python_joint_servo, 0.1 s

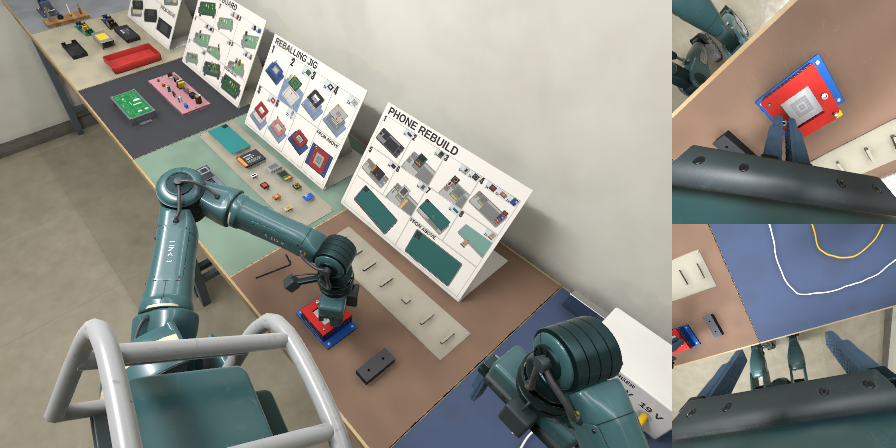R joints 114 34 -74 97 -64 115 -108, 393 -139 272, 0 0 -100, 0 -100 0, 110. L joints 119 58 -118 122 -79 80 13, 381 238 52, 1 0 -100, 72 69 1, 6. Torso joints 255. Base. Camera 74 -171 890, 41 55 -73, 81 -59 1
right.servo_j([1.993, 0.597, -1.294, 1.695, -1.119, 2.010, -1.890])
right.gripper.move(0.110)
left.servo_j([2.077, 1.016, -2.055, 2.133, -1.382, 1.390, 0.234])
left.gripper.move(0.006)
torso.move(0.255)
base.move(0.000, 0.000, 0.000)

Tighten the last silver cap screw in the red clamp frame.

left.servo_j([2.063, 1.026, -2.039, 2.133, -1.383, 1.396, -0.298])
left.gripper.move(0.000)
